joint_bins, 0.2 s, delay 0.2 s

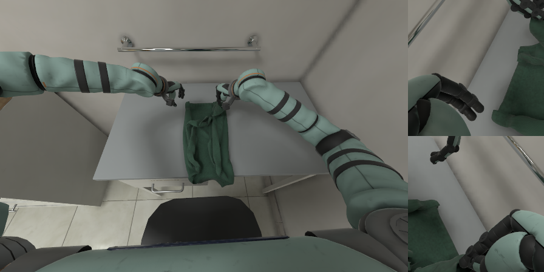R joints 52 41 -39 107 62 -83 59, 552 -95 307, 12 7 -99, 89 43 13, 0, tips 11 43 102, 17 36 103, 2 41 107. L joints 97 54 -98 103 65 -44 74, 563 80 313, 8 -5 -100, -86 50 -9, 36, tips 13 -15 104, 18 -64 105, 4 -64 105. Torso joints 233. Base. Head -3 52. Camera 139 -4 732, 50 -3 -86, -5 -100 1

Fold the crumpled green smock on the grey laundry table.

136 119 126 114 125 117 145 0 128 128 128 128 128 128 128 128 128 128 128 128 128 128 128 128 113 128 128 128 128 128 128 128 128 128 128 128 128 128 128 128
